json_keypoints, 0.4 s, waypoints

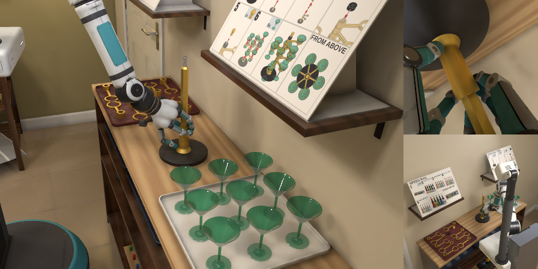R 711 -218 956, 75 14 -65, 64 12 76, 47, tips 0 -73 145, 12 -3 148, 7 9 147, -6 8 147, -14 -2 148. Base. Camera 467 -1360 1587, 22 85 -49, 97 -23 4
{"arm": {"points": [621.7, -234.1, 1034.3, 689.7, -221.8, 930.7, 732.5, -213.9, 981.2], "thumb": [0.0, -73.0, 145.3], "index": [12.0, -2.7, 147.5], "middle": [6.5, 8.6, 147.0], "ring": [-6.2, 8.1, 146.8], "little": [-13.6, -2.5, 148.1]}, "base": [0.0, 0.0, 0.000]}

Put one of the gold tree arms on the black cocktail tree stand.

{"arm": {"points": [611.1, -237.2, 1037.0, 683.6, -224.2, 938.9, 716.8, -218.2, 977.6], "thumb": [0.0, -72.9, 146.4], "index": [10.0, -2.5, 144.5], "middle": [6.6, 9.4, 145.8], "ring": [-6.4, 9.1, 145.8], "little": [-10.4, -2.9, 144.6]}, "base": [-0.1, 0.0, 0.000]}
